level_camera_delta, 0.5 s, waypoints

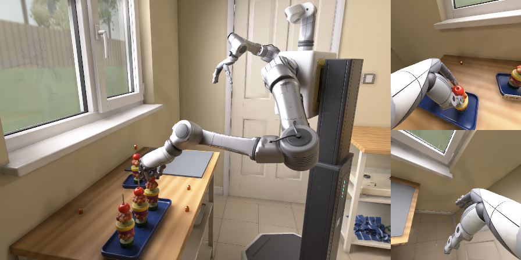R 165 106 1566, 0 100 0, -73 0 69, 104, tips 9 -10 133, 25 112 135, 7 113 135, -11 113 131. L -166 398 839, -17 91 38, 91 0 41, 17, tips 15 -26 134, 17 -70 136, 7 -49 67, -11 -47 60. Base. Camera 536, 0 26 97, 100 1 0

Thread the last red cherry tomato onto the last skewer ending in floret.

R500500500 L500476500500501500507t499506500i500493500m500500502r500500502 B500500500
